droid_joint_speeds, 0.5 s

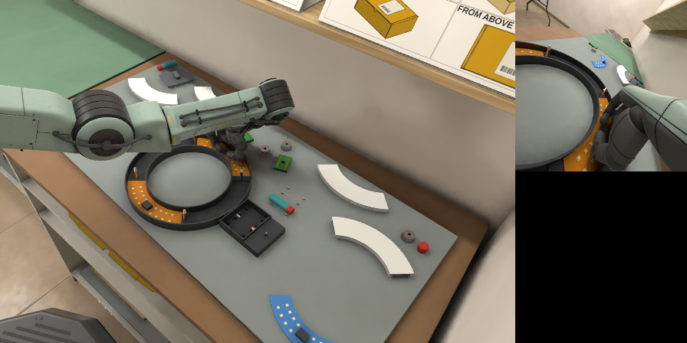R joints 52 59 32 35 -104 -107, 559 -444 779, 0 1 -100, 51 86 1, 8, tips 22 37 129, 24 73 130, 8 54 75, -14 51 68. Torso joints 500. Base. Camera -176 -660 1510, 68 12 -72, 22 -97 5

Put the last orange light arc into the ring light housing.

[0.00, 0.00, 0.00, 0.00, 0.00, 0.00, 0.84, 0.000, -0.025, 0.005, -0.004, 0.030, 0.004, 0.000, -0.002, 0.008, 0.000, -0.002, 0.006, 0.000, 0.000, 0.000, 0.000]
